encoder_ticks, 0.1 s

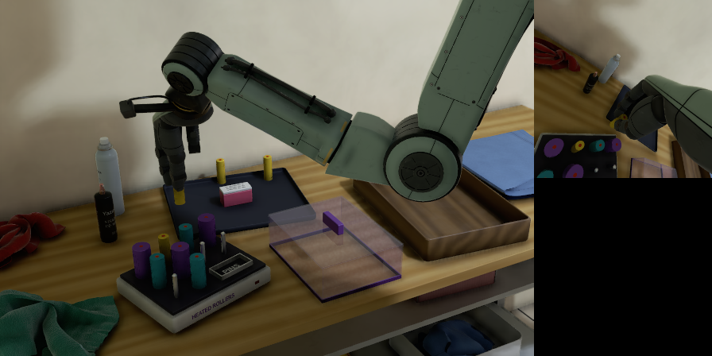R joints -40 11 104 -31 -93 49, 543 264 161, 1 0 -100, 95 -30 1, 5, tips 20 43 148, 31 65 150, 9 70 150, -13 50 68. Torso joints 646. Base. Camera -453 753 691, 75 -50 -44, -57 -82 -3
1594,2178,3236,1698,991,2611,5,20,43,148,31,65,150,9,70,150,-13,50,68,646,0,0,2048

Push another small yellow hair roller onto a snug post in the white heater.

1516,2161,3259,1673,944,2666,0,22,62,141,29,56,147,8,60,145,-14,51,67,646,0,0,2048
